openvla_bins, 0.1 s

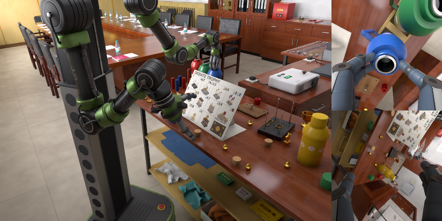R 89 20 860, 59 24 77, 0 -95 31, 126, tips 0 -75 146, 12 74 147, -12 74 147. L 347 -307 1747, 5 89 45, 56 -40 73, 43, tips 0 30 144, 12 -29 147, -12 -30 146. Base. Camera 776, -5 -89 -46

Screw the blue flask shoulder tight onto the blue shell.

128 128 128 128 128 128 255 128 128 128 128 128 128 128 128 128 128 128 128 128 128 128 57 128 134 132 128 123 130 128 123 130 128 128 128
